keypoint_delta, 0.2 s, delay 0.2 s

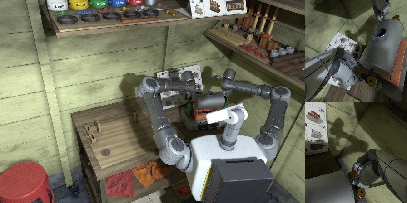R 606 972 1537, 0 100 0, 55 0 84, 17, tips 16 33 134, 26 68 136, 7 65 135, -11 46 60. L 330 972 1469, -1 100 0, -37 0 -93, 18, tips 16 -33 134, 25 -68 135, 6 -68 135, -11 -46 61. Base. Camera 1202, 4 58 82, 100 -7 0

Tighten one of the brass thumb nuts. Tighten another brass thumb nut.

R502499500509501512493501487t500515496i498491498m500495497r500500499 L502499500506500515495500487t500486496i499506498m500506498r500499499 B500500500
